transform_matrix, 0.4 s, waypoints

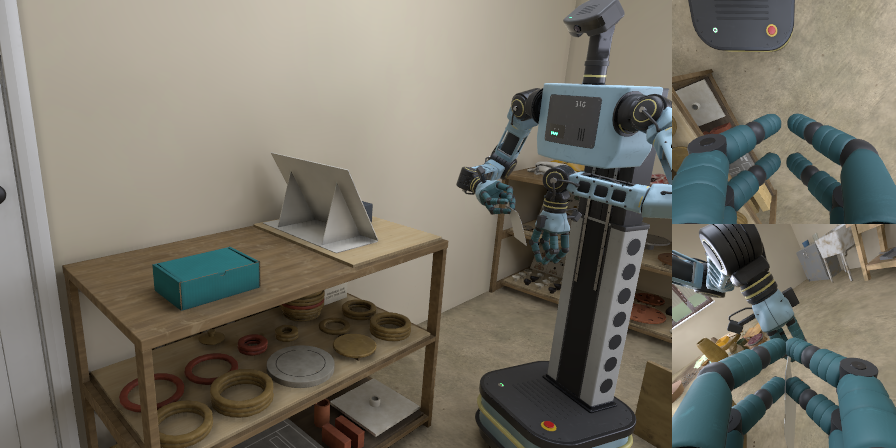R 307 -2 199, 3 99 -15, 88 -10 -47, 0, tips 19 -5 130, 19 8 130, -19 8 131, -19 -5 131. L 302 175 92, 0 0 -100, 0 100 0, 4, tips 19 10 131, 19 -10 131, -19 -10 131, -19 10 131. Base. Camera 1319 1195 565, -35 -89 -28, -93 36 2
right matrix: 0.482 0.876 0.032 0.307 0.118 -0.101 0.988 -0.002 0.868 -0.472 -0.152 0.199; gripper: 0.000; thumb: 0.019 -0.005 0.130; index: 0.019 0.008 0.130; middle: -0.019 0.008 0.131; ring: -0.019 -0.005 0.131
left matrix: -1.000 0.002 0.002 0.302 0.002 1.000 0.000 0.175 -0.002 0.000 -1.000 0.092; gripper: 0.004; thumb: 0.019 0.010 0.131; index: 0.019 -0.010 0.131; middle: -0.019 -0.010 0.131; ring: -0.019 0.010 0.131
base: 0.000 0.000 0.000

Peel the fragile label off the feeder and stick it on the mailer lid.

right matrix: 0.482 0.875 0.032 0.308 0.118 -0.101 0.988 -0.002 0.868 -0.473 -0.152 0.199; thumb: 0.019 -0.003 0.129; index: 0.019 0.005 0.129; middle: -0.019 0.003 0.129; ring: -0.019 0.000 0.129
left matrix: -1.000 0.002 0.001 0.303 0.002 1.000 0.001 0.175 -0.001 0.001 -1.000 0.092
base: 0.005 0.005 -0.006
